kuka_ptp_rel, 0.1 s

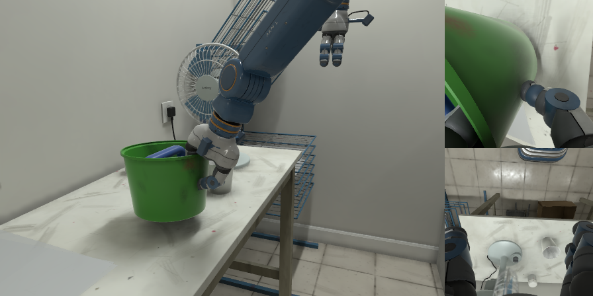R joints -10 23 -9 100 -20 59 -78, 470 -207 347, 0 0 -100, 0 100 0, 115, tips 0 -72 116, 15 70 117, -15 70 117. L joints 7 63 3 75 -55 19 27, 675 194 125, 46 -2 -89, -87 18 -46, 0, tips 0 12 115, 15 -8 119, -15 -8 119. Torso joints 262. Camera 363 773 367, 39 -88 -27, -92 -40 -3

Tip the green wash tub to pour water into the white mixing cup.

L: PTP_REL {A1 -1.05, A2 -0.55, A3 -0.84, A4 0.50, A5 -1.05, A6 -0.03, A7 -0.55}
